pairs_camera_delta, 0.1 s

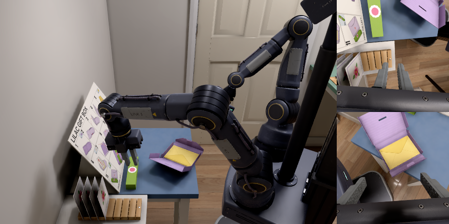R 180 57 1242, -47 86 19, -59 -46 67, 110. L -126 171 976, 19 83 52, 97 -9 -21, 18. Base. Camera 880, 1 -83 -56

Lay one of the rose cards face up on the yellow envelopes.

R: position x=+0 y=+0 z=+0 | L: position x=-66 y=+30 z=-29 rotation rx=+0.7 ry=-6.0 rz=+0.0 | base forward=+0 left=+0 turn_left=+0.0
